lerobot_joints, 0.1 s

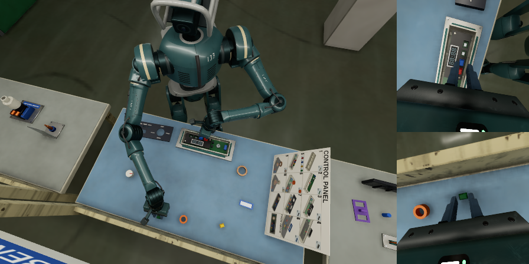R joints 61 28 -61 47 -135 67 45, 665 -341 862, 34 -19 -92, -44 -90 2, 27. L joints 66 22 -83 114 -103 81 -29, 312 -32 939, -14 -28 -95, -88 48 -1, 18. Torso joints 451. Base. Camera 698 -118 1873, -39 7 -92, 23 97 -2
{"right_j1.pos": 61.2, "right_j2.pos": 28.1, "right_j3.pos": -60.9, "right_j4.pos": 47.3, "right_j5.pos": -135.0, "right_j6.pos": 66.8, "right_j7.pos": 45.1, "right_grip.pos": 24, "left_j1.pos": 66.3, "left_j2.pos": 21.6, "left_j3.pos": -83.2, "left_j4.pos": 114.0, "left_j5.pos": -102.8, "left_j6.pos": 80.5, "left_j7.pos": -29.3, "left_grip.pos": 16, "t1.pos": 450.6, "forward.pos": 0.0, "left.pos": 0.0, "turn_left.pos": 0.0}

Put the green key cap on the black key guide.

{"right_j1.pos": 61.3, "right_j2.pos": 27.0, "right_j3.pos": -61.0, "right_j4.pos": 44.8, "right_j5.pos": -135.0, "right_j6.pos": 65.2, "right_j7.pos": 44.2, "right_grip.pos": 24, "left_j1.pos": 66.3, "left_j2.pos": 21.6, "left_j3.pos": -83.2, "left_j4.pos": 114.0, "left_j5.pos": -102.8, "left_j6.pos": 80.5, "left_j7.pos": -29.3, "left_grip.pos": 16, "t1.pos": 450.6, "forward.pos": 0.0, "left.pos": 0.0, "turn_left.pos": 0.0}
